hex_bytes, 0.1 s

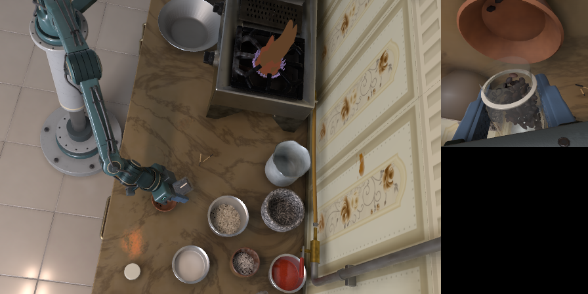R 136 1378 424, 70 71 0, -31 31 90, 47. Camera 1429, 17 91 38, 98 -18 0

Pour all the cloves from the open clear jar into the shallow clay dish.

7FF7FC7EA80D78283498F
